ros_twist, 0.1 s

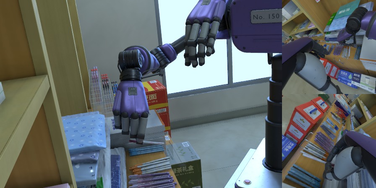R 1031 -305 889, 9 -10 -99, 77 64 0, 0, tips 28 67 196, 31 95 199, 11 79 109, -18 75 98, -39 73 89. L 750 -145 1180, 0 0 -100, -100 0 0, 168, tips 26 19 216, 37 -182 218, 7 -183 219, -22 -184 213, -49 -181 180. Camera 1871 400 1451, -75 -59 -32, -58 80 -12

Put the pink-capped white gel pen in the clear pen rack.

right_twist: {linear: {x: -0.051, y: -0.001, z: 0.149}, angular: {x: -0.28, y: -0.22, z: 0.09}}
right_gripper: {position: 0.000}
right_thumb: {thumb_x: 0.000, thumb_y: 0.000, thumb_z: 0.000}
right_index: {index_x: 0.000, index_y: 0.000, index_z: 0.000}
right_middle: {middle_x: 0.000, middle_y: 0.000, middle_z: 0.000}
right_ring: {ring_x: 0.000, ring_y: 0.000, ring_z: 0.000}
right_little: {little_x: 0.000, little_y: 0.000, little_z: 0.000}
left_twist: {linear: {x: 0.000, y: 0.000, z: 0.000}, angular: {x: 0.00, y: 0.00, z: 0.00}}
left_gripper: {position: 0.168}
left_thumb: {thumb_x: 0.000, thumb_y: 0.000, thumb_z: 0.000}
left_index: {index_x: 0.000, index_y: 0.000, index_z: 0.000}
left_middle: {middle_x: 0.000, middle_y: 0.000, middle_z: 0.000}
left_ring: {ring_x: 0.000, ring_y: 0.000, ring_z: 0.000}
left_little: {little_x: 0.000, little_y: 0.000, little_z: 0.000}
